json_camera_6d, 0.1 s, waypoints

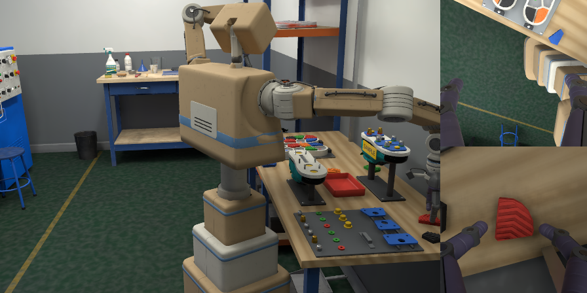R 673 210 1339, 2 95 30, 31 -29 90, 66, tips 0 -42 146, 0 41 147. L 101 -326 1921, 2 95 30, 50 25 -83, 126, tips 0 75 146, 0 -74 147. Base. Camera 649, -2 -95 -30
{"right": {"position": [0.673, 0.210, 1.339], "rotation": [-0.949, -0.072, 0.306, 0.313, -0.294, 0.903], "gripper": 0.066, "thumb": [0.000, -0.042, 0.146], "index": [0.000, 0.041, 0.147]}, "left": {"position": [0.101, -0.326, 1.921], "rotation": [0.863, -0.168, 0.476, 0.504, 0.246, -0.828], "gripper": 0.126, "thumb": [0.000, 0.075, 0.146], "index": [0.000, -0.074, 0.147]}, "base": [0.000, 0.000, 0.000]}

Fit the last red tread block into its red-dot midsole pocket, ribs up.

{"right": {"position": [0.673, 0.209, 1.339], "rotation": [-0.949, -0.072, 0.306, 0.313, -0.295, 0.903], "gripper": 0.066, "thumb": [0.000, -0.042, 0.146], "index": [0.000, 0.041, 0.147]}, "left": {"position": [0.101, -0.326, 1.921], "rotation": [0.863, -0.169, 0.476, 0.504, 0.245, -0.828], "gripper": 0.126, "thumb": [0.000, 0.075, 0.146], "index": [0.000, -0.074, 0.147]}, "base": [0.000, -0.001, 0.000]}
